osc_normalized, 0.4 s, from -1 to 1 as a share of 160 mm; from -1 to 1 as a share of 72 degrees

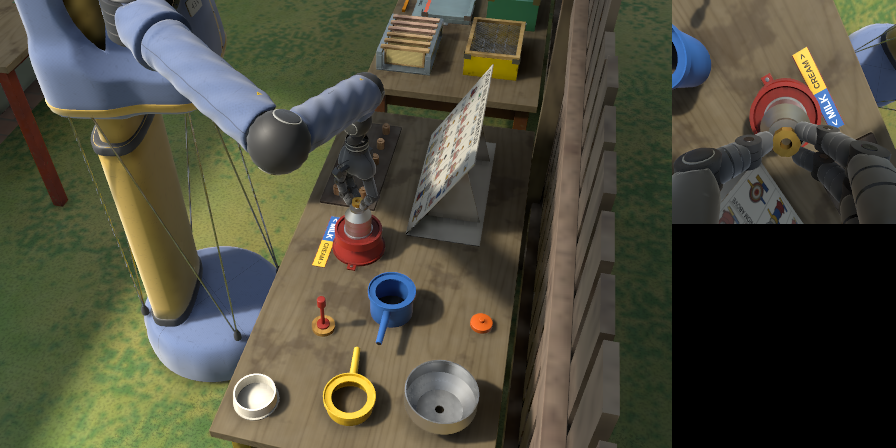R 576 -262 176, 0 -1 -100, -73 68 0, 20, tips 0 -22 176, 15 21 178, -15 20 177. Base. Camera 698 -1681 1507, -9 70 -71, 100 9 -4

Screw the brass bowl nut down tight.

[-0.004, -0.007, -0.004, 0.001, -0.003, -0.568, 0.93, 0.000, 0.000, 0.000, 0.000, 0.000, 0.000, 0.000, 0.000, 0.000, 0.000, 0.000, 0.000]
